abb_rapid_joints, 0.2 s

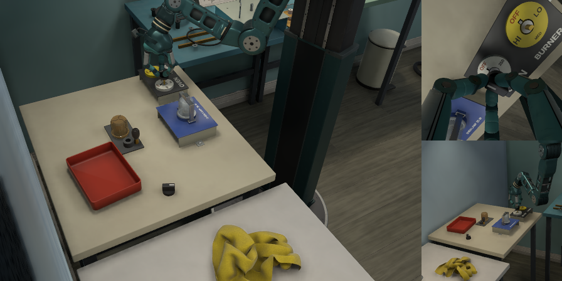R joints 58 12 103 25 -87 141, 327 -319 105, -4 1 -100, -97 24 4, 12, tips 0 -14 151, 12 7 152, -13 8 151. Torso joints 800. Base. Camera 1097 646 896, -54 -51 -67, -71 71 4
MoveAbsJ [58.4,12.2,103.1,25.4,-87.0,140.8], vmax, fine, tool0;
g_MoveTo 12.4;
Set_thumb [0.0,-14.4,151.3];
Set_index [12.2,7.0,151.8];
Set_middle [-13.0,7.5,151.3];
Set_torso [800.0];
Set_base [0.0,0.0,0.0];

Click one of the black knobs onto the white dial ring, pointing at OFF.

MoveAbsJ [58.2,11.8,101.8,25.2,-85.4,139.6], vmax, fine, tool0;
g_MoveTo 0.0;
Set_thumb [0.0,-1.5,144.6];
Set_index [-5.8,-3.4,140.7];
Set_middle [3.7,-2.8,141.2];
